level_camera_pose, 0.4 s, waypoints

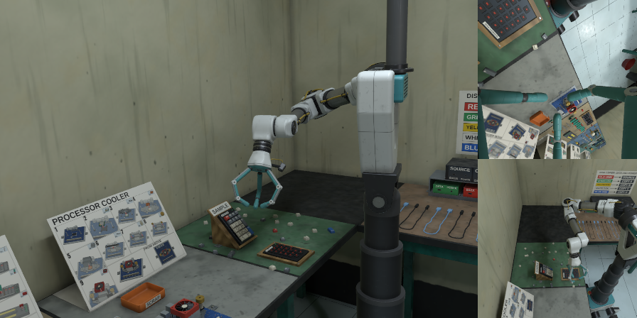R 17 511 1322, -18 87 -45, -9 -47 -88, 40, tips 0 -26 167, 23 13 167, -22 13 168. Base. Camera 724, -1 24 97, 100 6 0
R504628580482587455491453412040t500500500i500500500m500500500 B500500500

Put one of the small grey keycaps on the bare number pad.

R516628600499600495515495401039
